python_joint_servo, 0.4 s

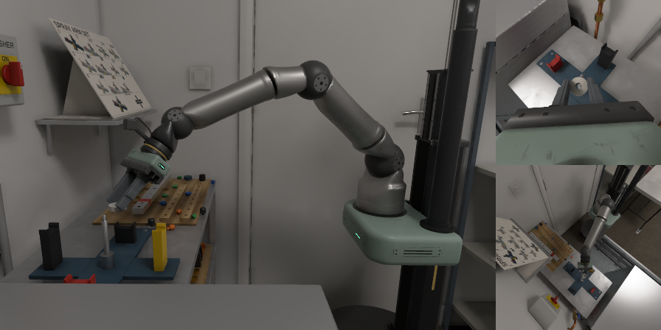R joints -29 46 -12 68 50 32 123, 747 355 155, 50 51 -70, 71 -70 0, 32. Torso joints 348. Base. Camera 478 1070 403, -1 -97 -23, -100 1 1
arm.servo_j([-0.505, 0.804, -0.216, 1.180, 0.870, 0.562, 2.153])
arm.gripper.move(0.032)
torso.move(0.348)
base.move(0.000, 0.000, 0.000)

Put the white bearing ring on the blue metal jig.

arm.servo_j([-0.515, 0.902, -0.254, 1.021, 0.838, 0.617, 2.232])
arm.gripper.move(0.023)
